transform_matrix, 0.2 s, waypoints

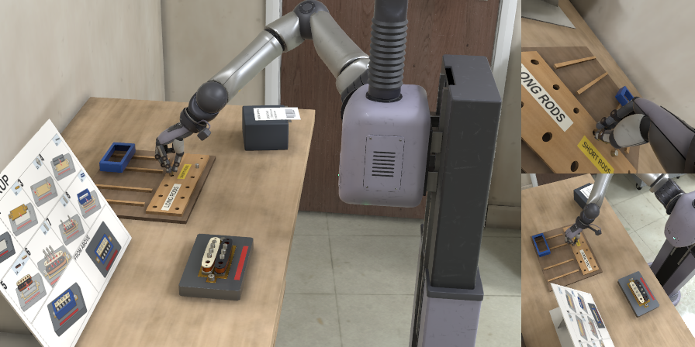R 518 -217 889, 0 0 -100, 100 -2 0, 1, tips 12 32 105, 20 43 106, 5 47 105, -9 34 51. Base. Camera 120 1548 1809, 9 -88 -46, -99 -11 1
matrix: 0.020 1.000 0.002 0.518 1.000 -0.020 0.003 -0.217 0.003 0.002 -1.000 0.889; gripper: 0.001; thumb: 0.012 0.032 0.105; index: 0.020 0.043 0.106; middle: 0.005 0.047 0.105; ring: -0.009 0.034 0.051
base: 0.000 0.000 0.000

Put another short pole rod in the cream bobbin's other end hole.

matrix: 0.019 1.000 0.002 0.511 1.000 -0.019 0.003 -0.201 0.003 0.002 -1.000 0.934; gripper: 0.000; thumb: 0.013 0.038 0.103; index: 0.020 0.044 0.105; middle: 0.005 0.044 0.104; ring: -0.009 0.035 0.050
